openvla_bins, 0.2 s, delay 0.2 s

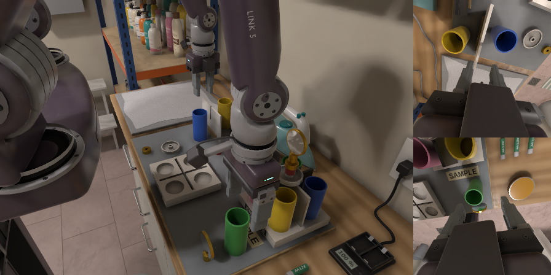R 70 122 506, 0 81 58, 42 53 -74, 75. L -12 -155 918, -1 82 57, -87 28 -41, 36. Base. Camera 1439, -1 -82 -58

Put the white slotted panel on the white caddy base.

128 128 128 128 128 128 203 129 129 128 129 129 129 89 128 128 128
